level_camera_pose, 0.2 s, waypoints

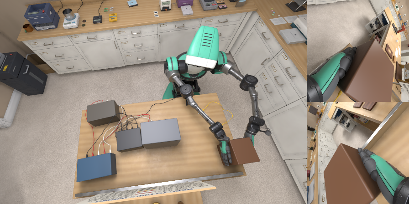R 488 960 80, 93 26 -27, -37 55 -75, 31, tips 56 104 74, 26 145 95, 4 155 99, -18 147 94, -41 126 82. L 497 963 91, -84 26 -47, -53 -57 63, 28, tips 49 -106 75, 26 -144 96, 3 -154 101, -19 -145 97, -40 -123 85. Base. Camera 1110, -5 90 43, 100 5 0
R622740270593526473463555425031t500500500i500500500m500500500r500500500l500500500 L624741273416526453447443563028t500500500i500500500m500500500r500500500l500500500 B500500500

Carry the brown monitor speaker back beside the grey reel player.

R626739274593526475465555424030t504498500i501498503m501496505r500497504l501497504 L619738274414526456449444566025t509504502i503507507m502507508r502506507l501502502
